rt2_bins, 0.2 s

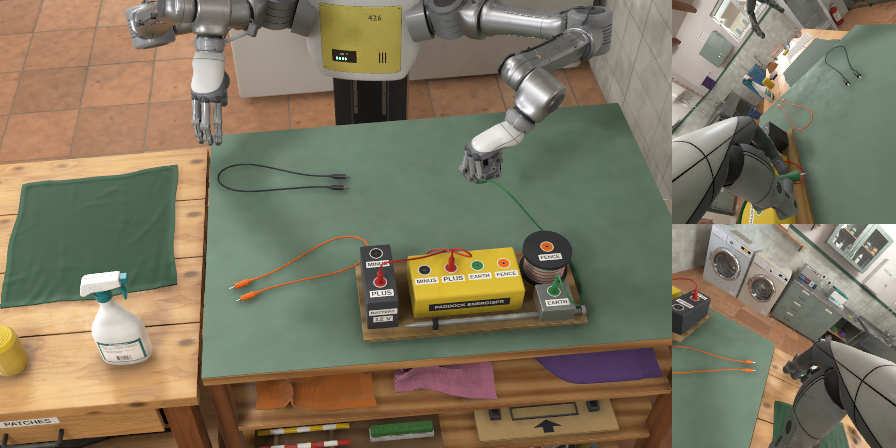R 661 -235 297, 0 0 -100, 100 0 0, 104, tips 9 -10 133, 25 112 135, 7 113 135, -11 113 131. L 667 328 171, 22 0 -98, -38 92 -9, 0, tips 18 -39 122, 19 -61 123, 7 -48 68, -11 -46 60. Base. Camera 1958 244 1459, -66 -12 -74, -14 99 -4

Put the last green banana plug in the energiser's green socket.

0 128 128 128 128 128 128 0 128 128 128 128 128 128 128 128 128 128 128 128 146 128 131 141 103 121 255 128 128 127 128 128 128 128 128 128 128 128 128 128 128 128
